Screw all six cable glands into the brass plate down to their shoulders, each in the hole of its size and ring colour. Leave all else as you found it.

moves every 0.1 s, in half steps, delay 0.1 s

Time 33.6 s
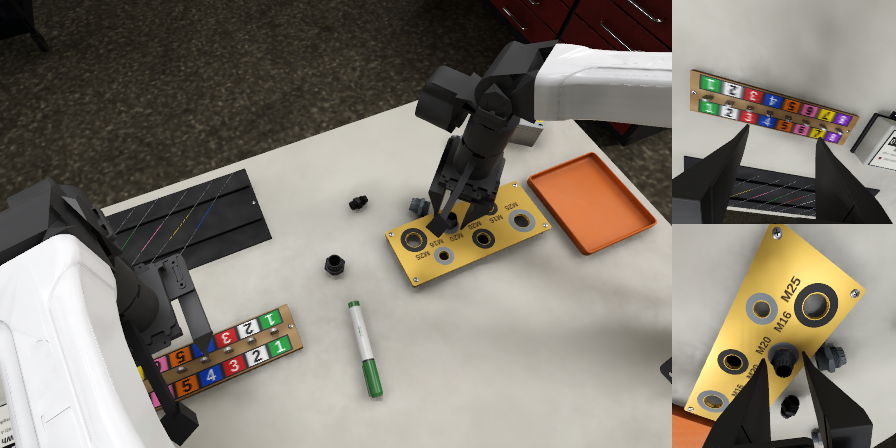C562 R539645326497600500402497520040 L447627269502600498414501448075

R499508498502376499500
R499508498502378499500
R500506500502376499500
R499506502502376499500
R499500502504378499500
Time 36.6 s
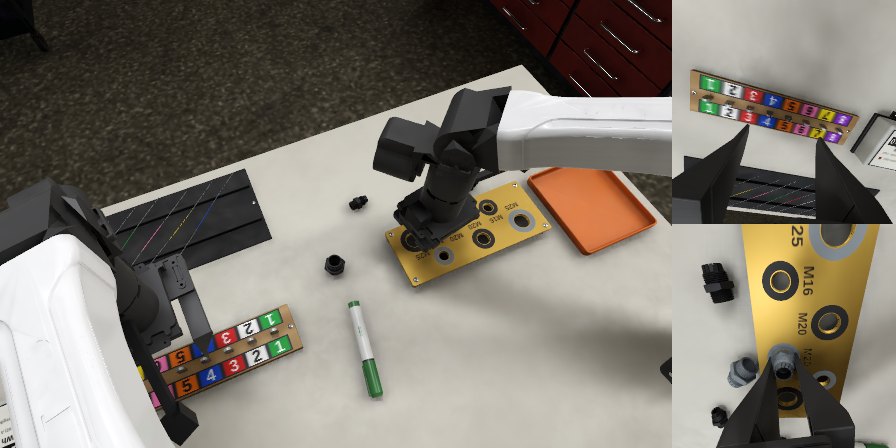C562 R539647327497600499536501407023 L447627269502600498414501448075

R502506501495626497500
R502504501495624497500
R502498501494622500500
R500492500495622503500
R502490501495624503500
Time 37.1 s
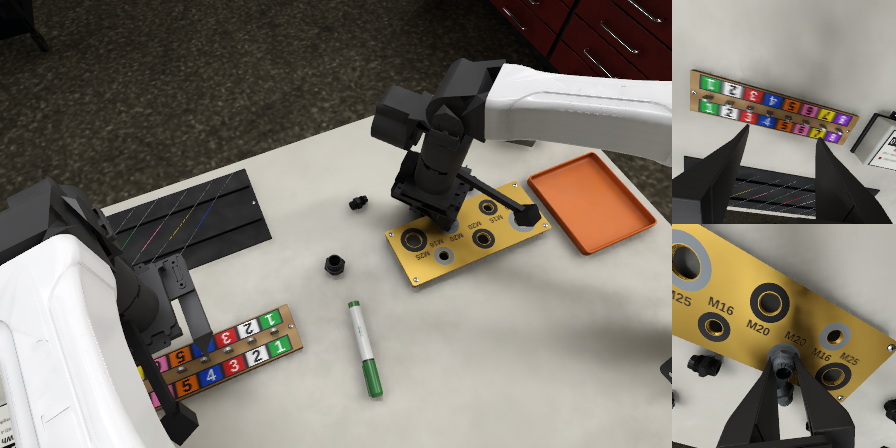C562 R539647327497600500436498423023 L447627269502600498414501448075

R502490499495624503500
R501492498493624502500
R501492498493624502500
R501492498493624502500
R501492498495624505500
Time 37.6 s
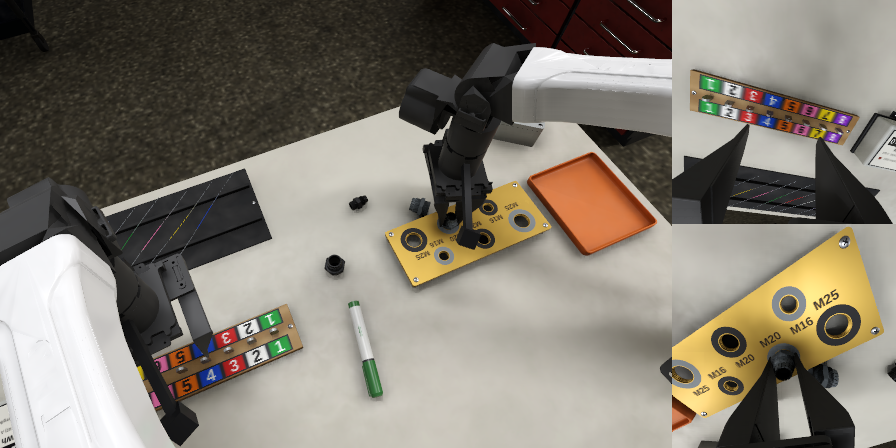C562 R539647327497600501400497506023 L447627269502600498414501448075

R497492495495624505500
R496494491495612503500
R499494496495574503500
R500496500498534501517
hold
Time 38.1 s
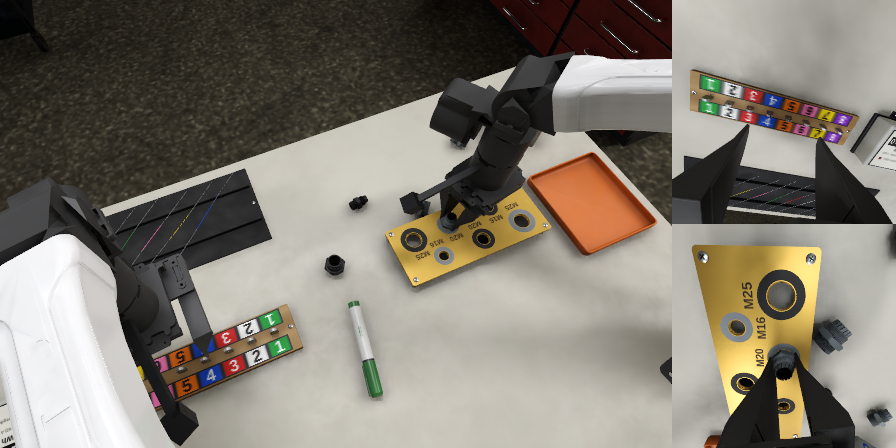C562 R539647327497600500447498585023 L447627269502600498414501448075

hold
R501496496
R501496496499492502500
R501496496500454500500
R501498498500410500500
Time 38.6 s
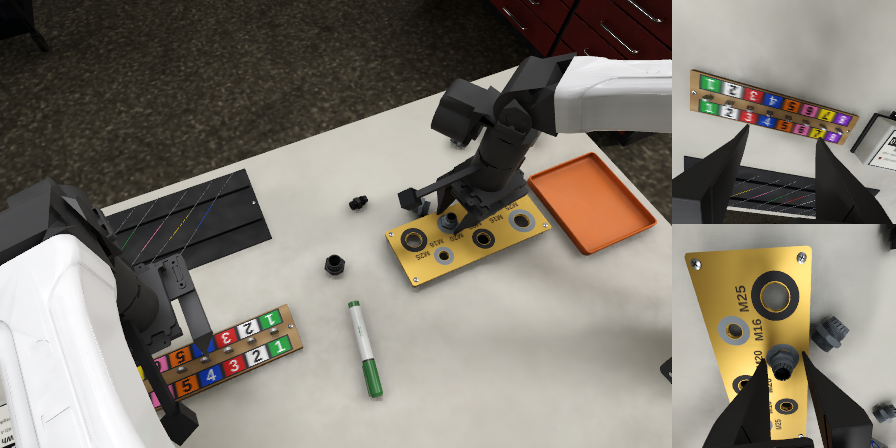C562 R539647327497600500444498583040 L447627269502600498414501448075

R496500499500386500500
R497506497502378501500
R501508498502376501500
R501508498502376499500
R499506498502376499500
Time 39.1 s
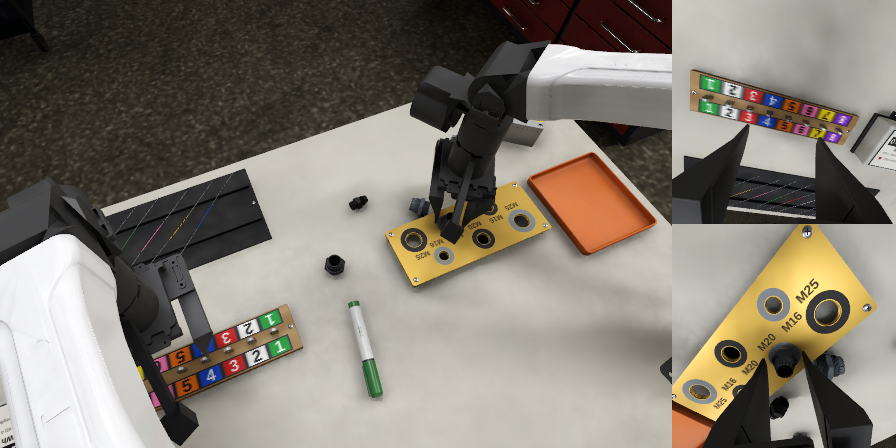C562 R539646326497600500400497500040 L447627269502600498414501448075

R499506498502376499500
R498506499502376499500
R498506499502376499500
R498500501504378499500
R499494502506376502500
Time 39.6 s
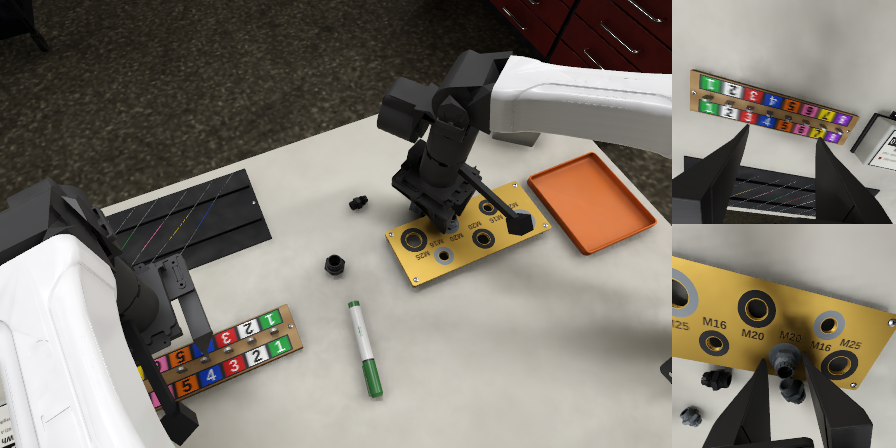C562 R539646326497600500450498413040 L447627269502600498414501448075

R498494501506376502500
R501494498506378502500
R501490498506378502500
R502492499506378500500
R498494499506378500500
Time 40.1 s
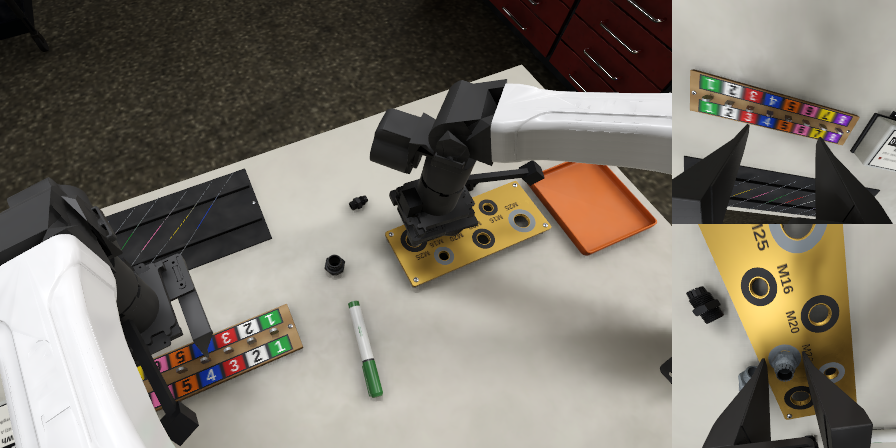C562 R539646326497600500550501414040 L447627269502600498414501448075

R498494499506378502500
R499492502503378503500
R503494503503386503500
R500494500501424502500
hold
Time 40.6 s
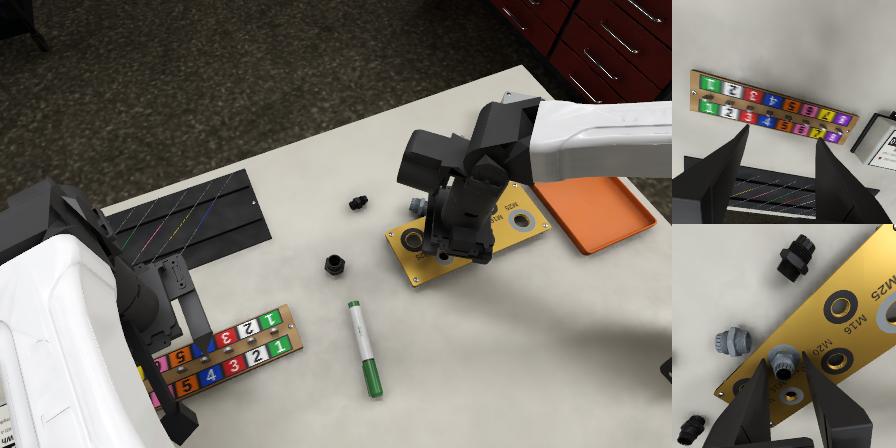C562 R539647327497600499600503495040 L447627269502600498414501448075

R501494502501494502500
hold
hold
R502496501500500500460
R500496500
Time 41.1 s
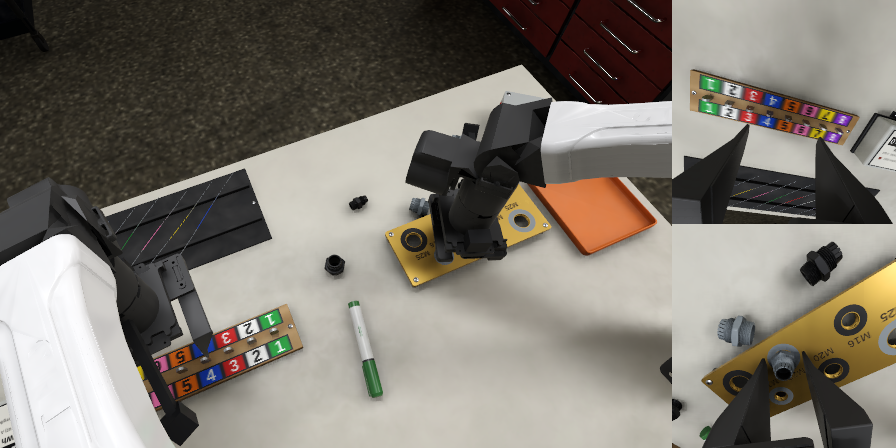C562 R539647326497600499600503502040 L447627269502600498414501448075

hold
R499498502500508500500
R500502500501546498500
R499506502499592498500
R503508505497620497500
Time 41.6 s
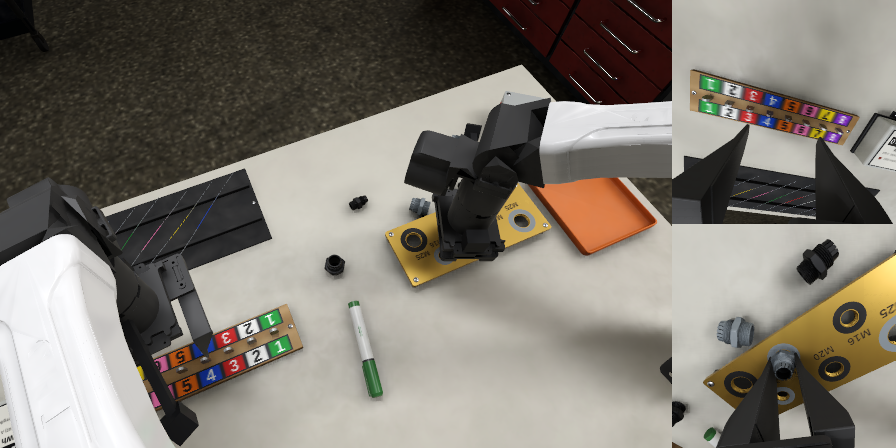C562 R539647326497600500599503484023 L447627269502600498414501448075

R505508505497628497500
R503508503497626497500
R504506501494624498500
R502506501494626498500
R502506501494628498500
